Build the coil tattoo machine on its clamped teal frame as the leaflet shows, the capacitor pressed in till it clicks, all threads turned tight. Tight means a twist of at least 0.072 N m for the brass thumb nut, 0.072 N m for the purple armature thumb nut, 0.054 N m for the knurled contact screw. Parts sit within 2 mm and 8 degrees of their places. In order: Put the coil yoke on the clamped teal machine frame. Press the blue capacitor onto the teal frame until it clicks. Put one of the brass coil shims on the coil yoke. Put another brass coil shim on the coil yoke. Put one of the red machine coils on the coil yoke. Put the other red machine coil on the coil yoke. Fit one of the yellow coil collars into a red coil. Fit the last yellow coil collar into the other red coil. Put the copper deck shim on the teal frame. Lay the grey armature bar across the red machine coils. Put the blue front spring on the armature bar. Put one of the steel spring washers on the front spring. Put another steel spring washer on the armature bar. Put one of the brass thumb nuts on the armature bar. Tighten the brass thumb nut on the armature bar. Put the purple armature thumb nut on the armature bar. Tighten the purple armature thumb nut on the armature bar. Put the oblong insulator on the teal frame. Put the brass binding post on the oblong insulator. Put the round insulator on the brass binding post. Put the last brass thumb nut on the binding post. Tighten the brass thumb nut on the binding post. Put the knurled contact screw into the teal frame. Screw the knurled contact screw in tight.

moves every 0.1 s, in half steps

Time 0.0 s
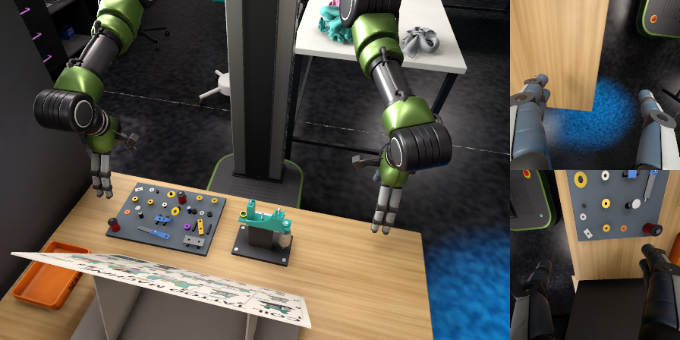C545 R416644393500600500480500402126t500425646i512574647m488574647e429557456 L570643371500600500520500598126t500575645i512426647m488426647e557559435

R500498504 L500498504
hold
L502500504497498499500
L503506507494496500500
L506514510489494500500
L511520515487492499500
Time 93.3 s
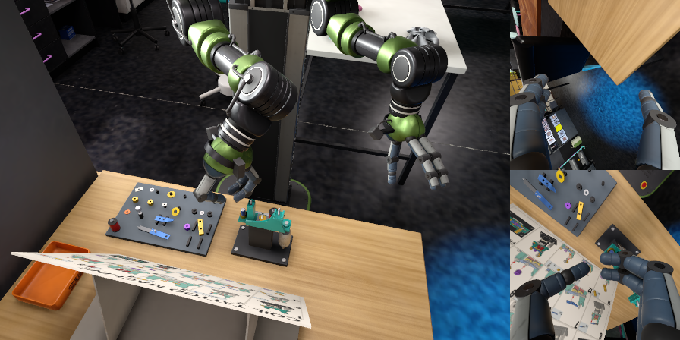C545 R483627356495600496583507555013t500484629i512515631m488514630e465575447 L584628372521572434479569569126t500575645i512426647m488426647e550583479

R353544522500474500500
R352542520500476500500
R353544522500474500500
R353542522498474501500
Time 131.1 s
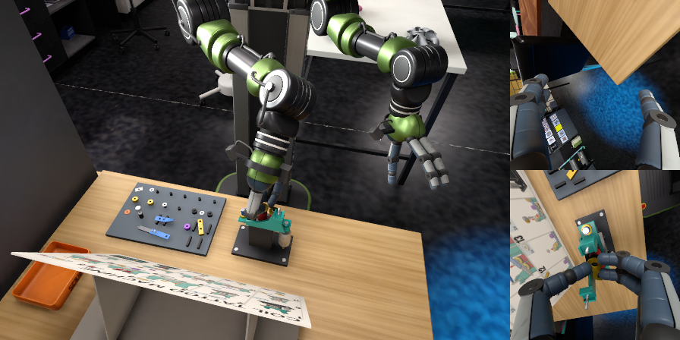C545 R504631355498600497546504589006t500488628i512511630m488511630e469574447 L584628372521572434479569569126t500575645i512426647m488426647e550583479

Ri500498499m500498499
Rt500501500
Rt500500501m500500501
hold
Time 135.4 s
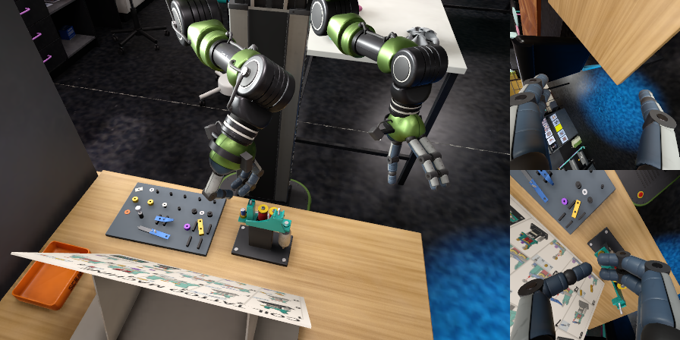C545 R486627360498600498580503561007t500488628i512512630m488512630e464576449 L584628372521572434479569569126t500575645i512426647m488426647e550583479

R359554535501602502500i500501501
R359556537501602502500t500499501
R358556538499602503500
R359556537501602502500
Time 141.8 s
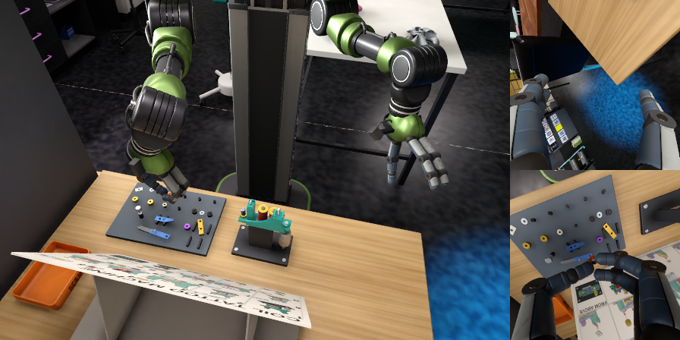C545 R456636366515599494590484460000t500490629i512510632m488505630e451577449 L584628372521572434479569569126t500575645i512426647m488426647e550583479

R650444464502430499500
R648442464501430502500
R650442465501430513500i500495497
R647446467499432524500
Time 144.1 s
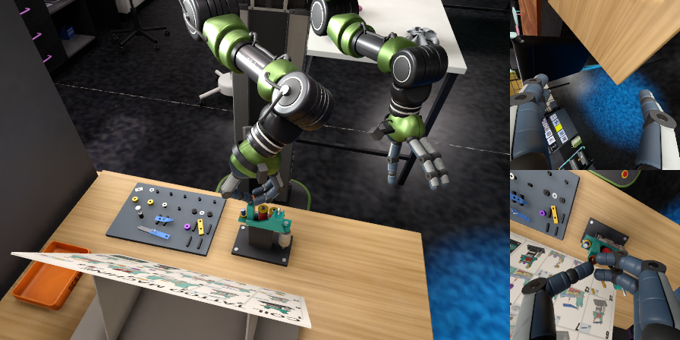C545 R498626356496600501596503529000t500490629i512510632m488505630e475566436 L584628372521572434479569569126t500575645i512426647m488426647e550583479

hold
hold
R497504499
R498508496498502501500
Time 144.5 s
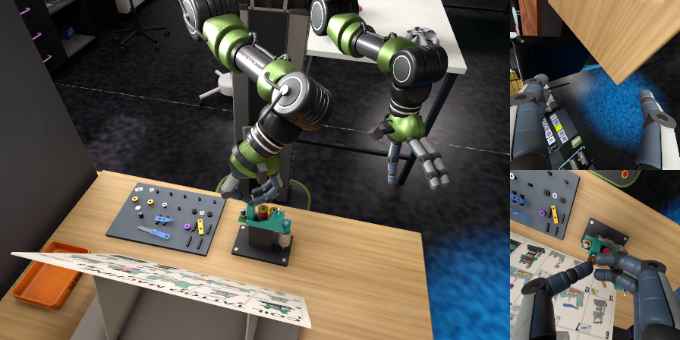C545 R498626356496600501596503529001t500489630i512509630m488505630e475566436 L584628372521572434479569569126t500575645i512426647m488426647e550583479

R498510496
R498508501
R499504503500500500500
Rt500504498i500498500
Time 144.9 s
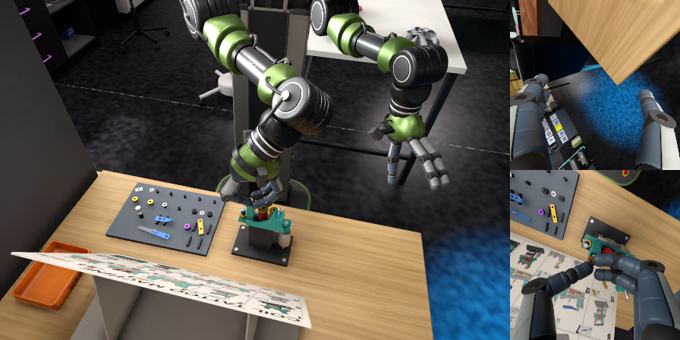C545 R498628355496600500596504528000t500489630i512507629m488505630e475565435 L584628372521572434479569569126t500575645i512426647m488426647e550583479

hold
hold
Rt500504497
R498500501
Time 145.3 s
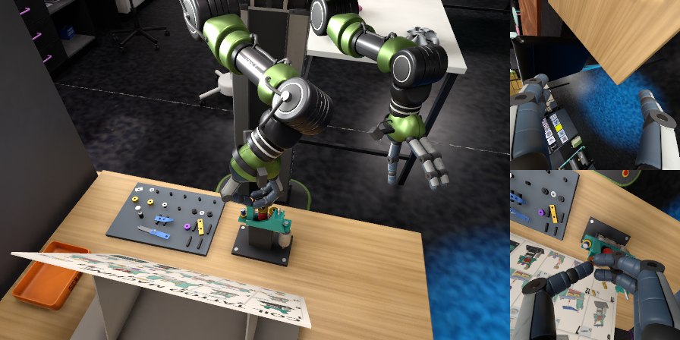C545 R498628355496600501596504528000t500490630i512507629m488505630e475565435 L584628372521572434479569569126t500575645i512426647m488426647e550583479

R498502501
R498502501t500503498
R498502501t500501500i500498499
Rt500499500i500500499m500501500
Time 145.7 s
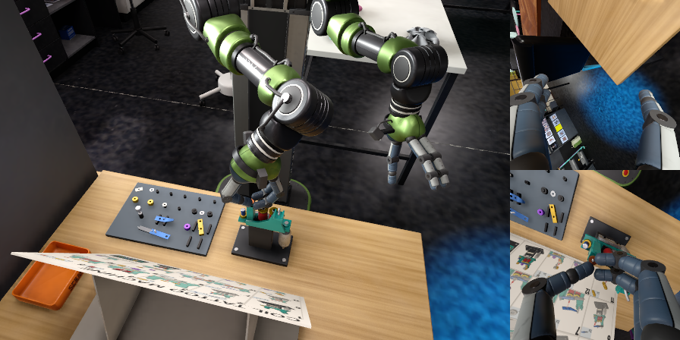C545 R498628355496600501596504528000t500490629i512509631m488505630e475565435 L584628372521572434479569569126t500575645i512426647m488426647e550583479

Rt500497500i500501499m500503500
Rt500496500i500502499m500504500
Rt500497500m500503500
hold
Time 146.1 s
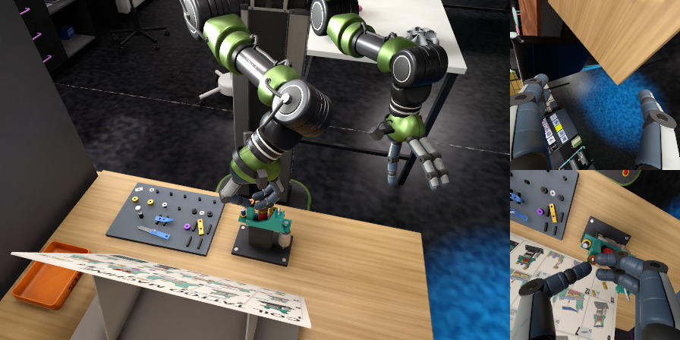C545 R498629355496600501596504528006t500487629i512510630m488508630e475565435 L584628372521572434479569569126t500575645i512426647m488426647e550583479

Ri500501500m500503500
Rt500501500i500501501m500503501
R500490504i500501501
R500484504
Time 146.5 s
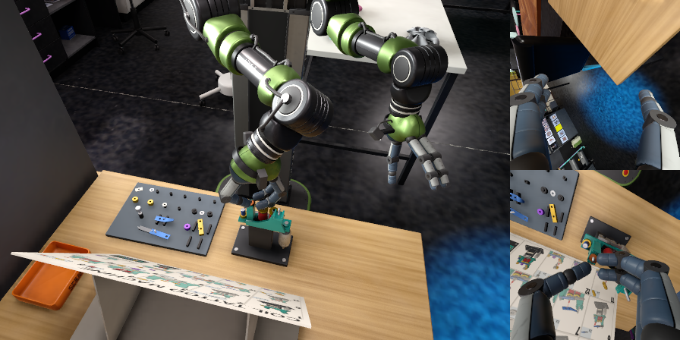C545 R498628355496600501596504528007t500487629i512511630m488511630e475565435 L584628372521572434479569569126t500575645i512426647m488426647e550583479

R499484503
hold
hold
hold
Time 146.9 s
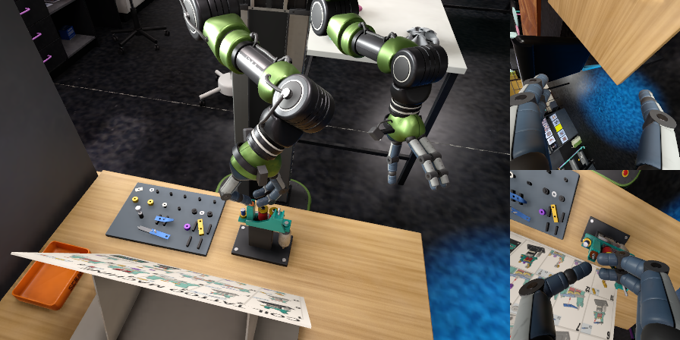C545 R498626355496600501596504528007t500487629i512511630m488511630e475565435 L584628372521572434479569569126t500575645i512426647m488426647e550583479

hold
R478492505499508487500t500498500i500503500m500502500
R456488508499520472500
R418506512500536448500i500502500m500502500
R391528515500550428500
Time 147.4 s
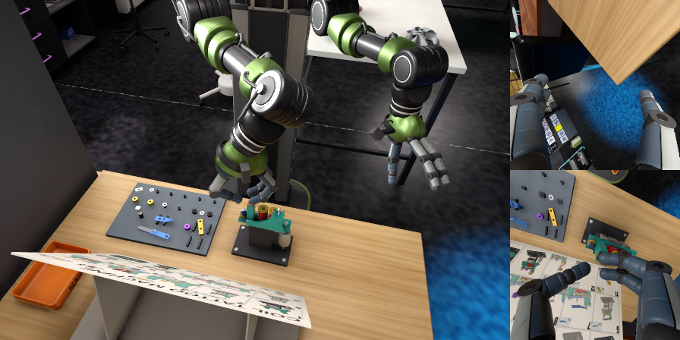C545 R493626355509600500598491519011t500486629i512514630m488513630e469569437 L584628372521572434479569569126t500575645i512426647m488426647e550583479

R372548516501558415500
R369552518498562412500
R371554519494568422500
R377552521492576438500
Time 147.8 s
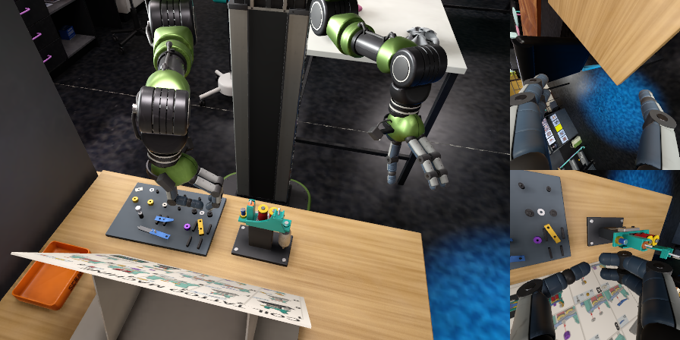C545 R473634358553584488583446486011t500485629i512514630m488514631e450577448 L584628372521572434479569569126t500575645i512426647m488426647e550583479

R379552522490588461500
R384552523491600478500
R396548522496608491500
R410540518502610499500
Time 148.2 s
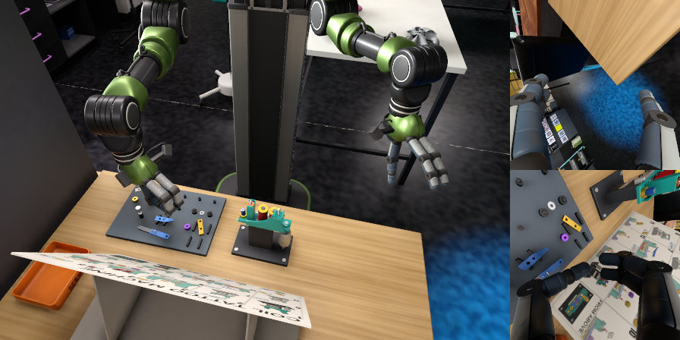C545 R453643360552572454553431451011t500485629i512514630m488514631e444582462 L584628372521572434479570569126t500575645i512426647m488426647e550583479

R430532514509610505500
R446526510516606508500
R466516506541592509500
R478508500566578503500
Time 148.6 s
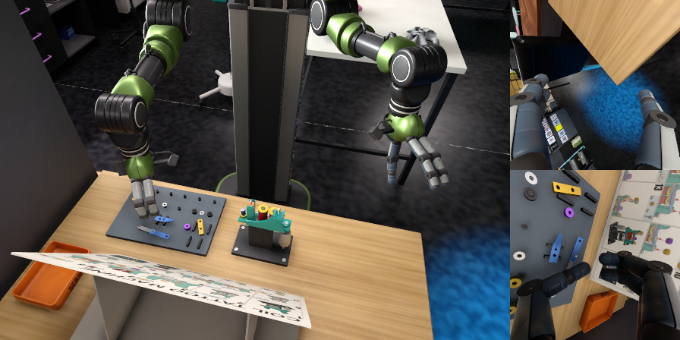C545 R442648361516579441516439423011t500485629i512514630m488514631e445583466 L584628372521572434479570569126t500575645i512426647m488426647e550583479

R487500495584568498500
R489498494589560495500
R491496495578550495500
R494496496561538496500
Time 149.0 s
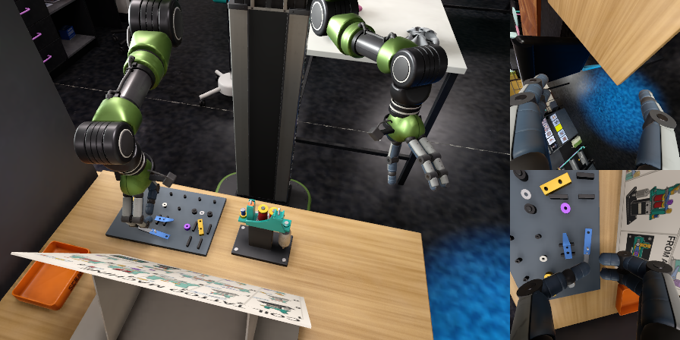C545 R440649361502597475486476404011t500485629i512514630m488514631e443573439 L584628372521572434479569569126t500575645i512426647m488426647e550583479

R496494500548530495500
R496494502540526496500
R497494503529518497500
hold
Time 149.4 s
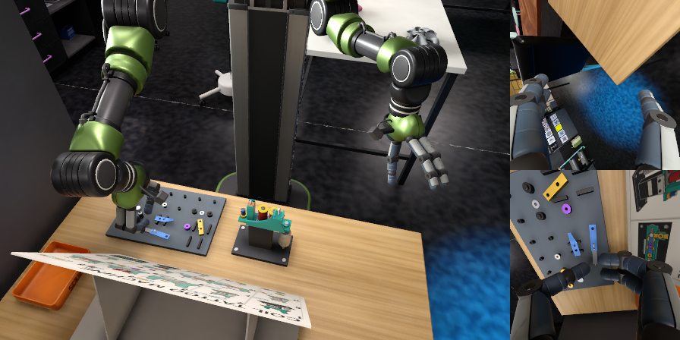C545 R439649361502600503468504405011t500485629i512514630m488514631e440559420 L584628372521572434479569569126t500575645i512426647m488426647e550583480

hold
hold
R502496504
hold
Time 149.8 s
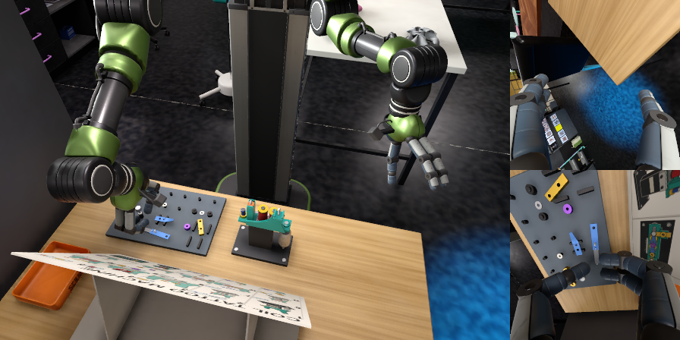C545 R439649361503600508465508407011t500485629i512514630m488514631e440556418 L584628372521572434479569569126t500575645i512426647m488426647e550583479

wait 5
R502498504
R502498504
hold
hold
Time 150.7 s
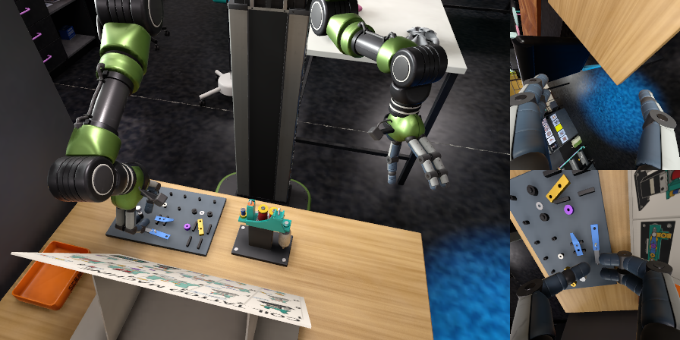C545 R439649361503600508465508407011t500485629i512514630m488514631e440557418 L584628372521572434479569569126t500575645i512426647m488426647e550583479

R501500502 L501502502
R501512502e500510496 L501514502e501516497
R499530503e500528496 L501530502e501534497
R500546504e500544496 L499546503e501548497
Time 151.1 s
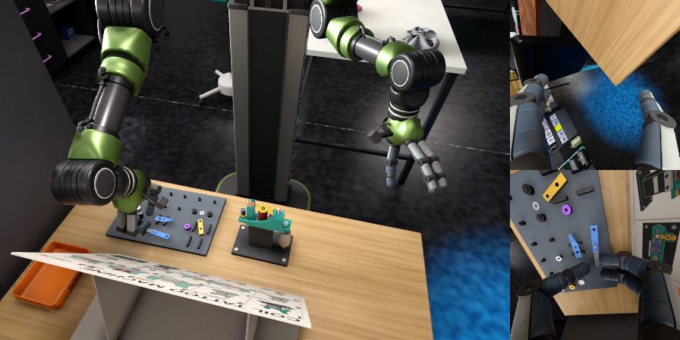C545 R439652361503600508466508406011t500485629i512514630m488514631e440558418 L584631372521572434479569569126t500575645i512426647m488426647e550585479

R499552503e500548496 L499550503e501552497
R501546502e499548498 L499546503e501550497
R501530502e499534498 L499530503e501536497
hold
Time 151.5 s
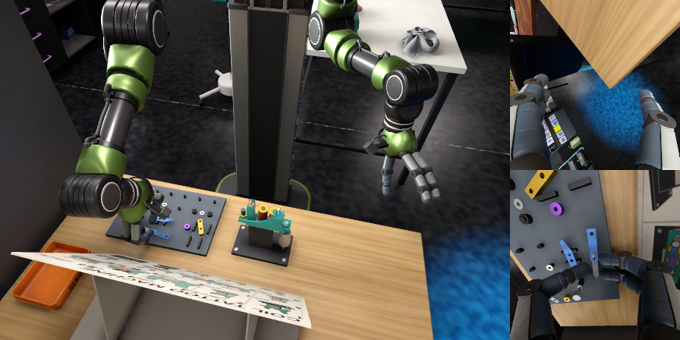C545 R439659361503600508465508407011t500485629i512514630m488514631e440567418 L584638372521572434479569569126t500575645i512426647m488426647e550593480

hold
hold
R499512507496500502500
R497522508493502503500 L501500502
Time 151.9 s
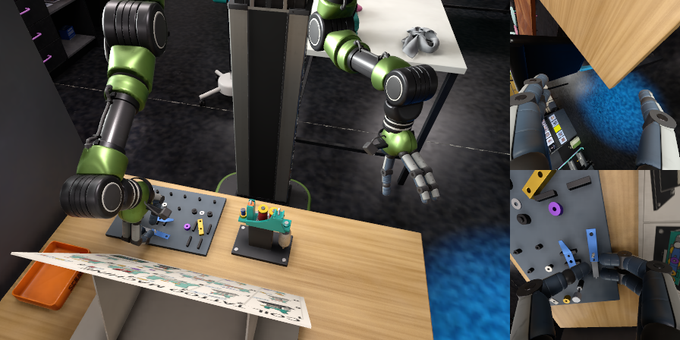C545 R439660361503600507465508406011t500485629i512514630m488514631e440568418 L584638372521572434479569569126t500575645i512426647m488426647e550593480

R497526508
R498520505
R499512503498500501500
hold
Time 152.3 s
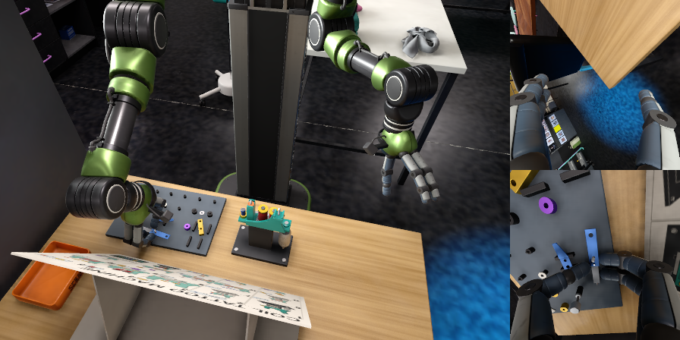C545 R439664362502600504465505407011t500485629i512514630m488514631e440568419 L584638372521572434479569569126t500575645i512426647m488426647e550593479

hold
Rt500504500i500496500m500496500
Rt500505500i500495500m500495500
Rt500505500i500495500m500495500
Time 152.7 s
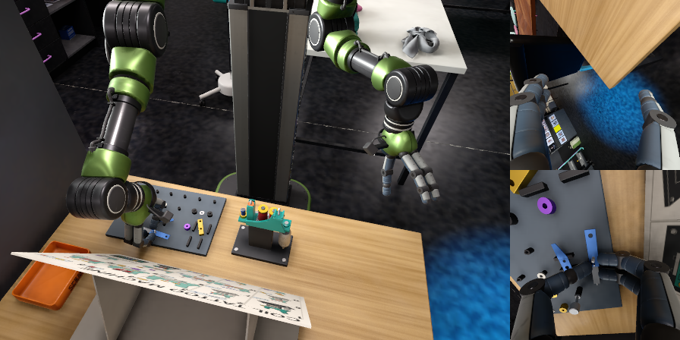C545 R439664362502600504465505407007t500488630i512511631m488511631e440568419 L584638372521572434479569569126t500575645i512426647m488426647e550593479

Rt500499500i500500499m500495500
Rt500500499i500499500m500499500
Rt500502499i500498499m500498499
Rt500505498i500497499m500498498
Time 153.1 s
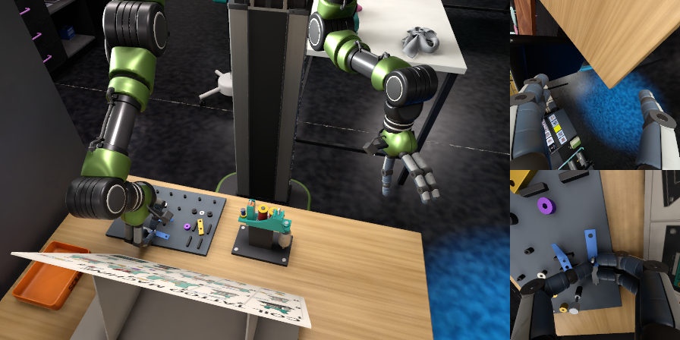C545 R439664362502600504465505407004t500489629i512510630m488509631e440568419 L584638372521572434479569569126t500575645i512426647m488426647e550593479

Rt500504498
Rt500503499
hold
hold
R500494504e501494497 L501494502
